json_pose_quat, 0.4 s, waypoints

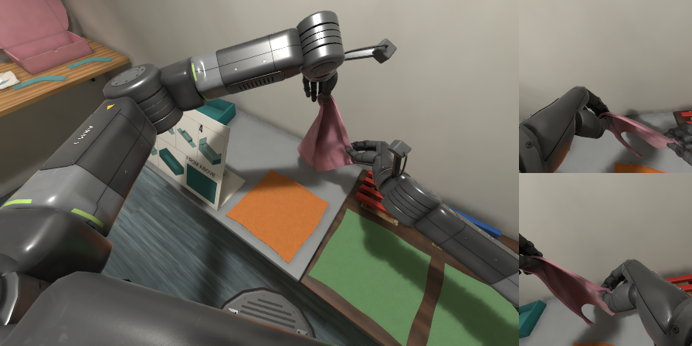R 521 -124 1022, 53 71 -47, 82 -58 5, 0, tips 13 45 121, 17 59 126, 3 58 126, -13 52 122, -28 54 110. L 576 -29 1126, 15 -16 -98, -99 -3 -15, 0, tips 17 -47 121, 19 -59 126, 4 -54 124, -13 -51 122, -27 -53 109. Base. Head 14 52. Camera 68 17 1442, 59 15 -79, 24 -97 0
{"right": {"position": [0.521, -0.124, 1.022], "rotation": [0.219, -0.755, -0.405, -0.468], "gripper": 0.000, "thumb": [0.013, 0.045, 0.121], "index": [0.017, 0.059, 0.126], "middle": [0.003, 0.058, 0.126], "ring": [-0.013, 0.052, 0.122], "little": [-0.028, 0.054, 0.110]}, "left": {"position": [0.576, -0.029, 1.126], "rotation": [0.005, 0.710, -0.696, 0.111], "gripper": 0.000, "thumb": [0.017, -0.047, 0.121], "index": [0.019, -0.059, 0.126], "middle": [0.004, -0.054, 0.124], "ring": [-0.013, -0.051, 0.122], "little": [-0.027, -0.053, 0.109]}, "base": [0.000, 0.000, 0.000], "head": [0.245, 0.909]}

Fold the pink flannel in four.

{"right": {"position": [0.519, -0.110, 1.011], "rotation": [0.225, -0.752, -0.368, -0.499], "thumb": [0.019, 0.069, 0.108], "index": [0.019, 0.039, 0.117], "middle": [0.004, 0.048, 0.121], "little": [-0.027, 0.055, 0.110]}, "left": {"position": [0.574, -0.038, 1.135], "rotation": [0.004, 0.710, -0.695, 0.110], "thumb": [0.019, -0.069, 0.108], "index": [0.020, -0.038, 0.117], "middle": [0.004, -0.048, 0.121], "ring": [-0.013, -0.052, 0.122], "little": [-0.028, -0.053, 0.109]}, "base": [0.000, 0.000, -0.001]}
